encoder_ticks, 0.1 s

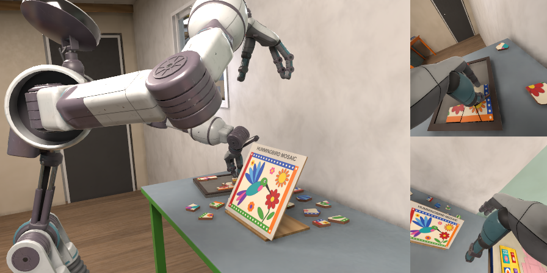R joints 107 54 -56 113 -107 101 -129, 648 -244 546, 0 0 -100, 100 0 0, 119, tips 21 -14 152, 30 130 154, 6 130 155. L joints 88 42 -90 88 52 -107 155, 743 345 63, 18 5 -98, 28 -96 1, 8, tips 21 -41 153, 23 -83 155, 9 -56 78. Torso joints 531. Base. Camera 221 -1223 538, 23 96 -16, 97 -24 -6
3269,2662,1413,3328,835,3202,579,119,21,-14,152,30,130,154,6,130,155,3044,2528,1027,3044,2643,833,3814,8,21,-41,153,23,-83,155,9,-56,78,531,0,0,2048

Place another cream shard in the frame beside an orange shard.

3269,2662,1413,3328,835,3202,579,119,21,-14,152,30,130,154,6,130,155,3043,2530,1027,3046,2640,837,3816,0,24,-60,147,26,-65,150,9,-56,78,531,0,0,2048
